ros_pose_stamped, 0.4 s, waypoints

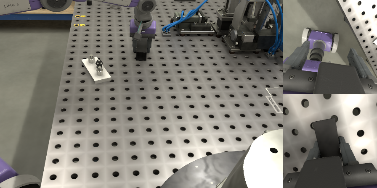R 598 -461 19, 19 15 -97, 61 -79 0, 44. L 422 -81 244, 0 0 -100, 0 -100 0, 94. Camera -263 -1125 616, 63 48 -61, 63 -77 5
right_pose: {position: {x: 0.5979, y: -0.4609, z: 0.0194}, orientation: {x: -0.940, y: -0.319, z: -0.116, w: 0.040}}
right_gripper: {position: 0.0443}
left_pose: {position: {x: 0.4216, y: -0.0814, z: 0.2440}, orientation: {x: 1.000, y: 0.000, z: 0.000, w: 0.000}}
left_gripper: {position: 0.0940}

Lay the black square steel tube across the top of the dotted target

right_pose: {position: {x: 0.5958, y: -0.4593, z: 0.0364}, orientation: {x: -0.934, y: -0.335, z: -0.113, w: 0.044}}
right_gripper: {position: 0.0344}
left_pose: {position: {x: 0.4217, y: -0.0815, z: 0.2440}, orientation: {x: 1.000, y: 0.000, z: 0.000, w: 0.000}}
